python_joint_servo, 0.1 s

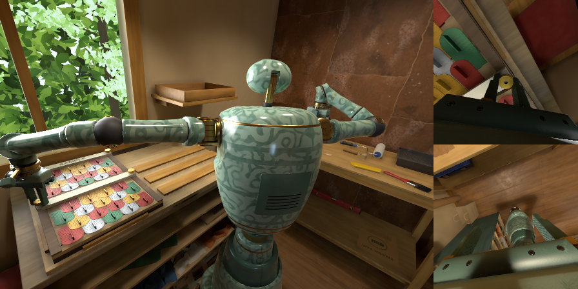R joints 154 91 -117 121 -136 149 -147, 337 -432 240, 0 1 -100, -86 -50 -1, 110. L joints 75 112 -104 41 -82 89 66, 29 821 80, -1 0 -100, 19 98 0, 26. Torso joints 288. Base. Camera -611 336 567, 90 -19 -40, -18 -98 6
right.servo_j([2.689, 1.581, -2.047, 2.114, -2.376, 2.597, -2.570])
right.gripper.move(0.110)
left.servo_j([1.306, 1.960, -1.807, 0.715, -1.436, 1.557, 1.145])
left.gripper.move(0.026)
torso.move(0.288)
base.move(0.000, 0.000, 0.000)

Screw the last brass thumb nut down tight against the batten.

right.servo_j([2.689, 1.581, -2.047, 2.115, -2.375, 2.597, -2.568])
left.servo_j([1.303, 1.961, -1.807, 0.711, -1.432, 1.556, 0.969])
left.gripper.move(0.020)
